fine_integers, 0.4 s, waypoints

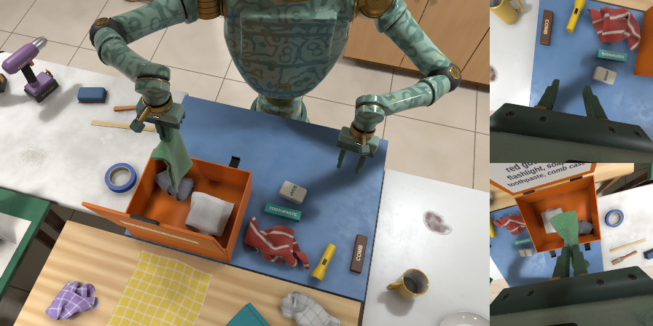R 470 -319 395, 9 -2 -100, -23 -97 0, 8. L 437 203 199, 36 -12 -93, -31 -95 0, 46. Base. Camera 1069 -60 1368, -47 -4 -88, -5 100 -2
46957,-31945,39522,31060,-3592,1467,848,43725,20346,19923,29836,-4767,5810,4568,0,0,0

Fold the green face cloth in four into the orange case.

47808,-32231,38977,31068,-3536,1469,535,43718,20356,19924,29835,-4767,5811,4568,6,10,1
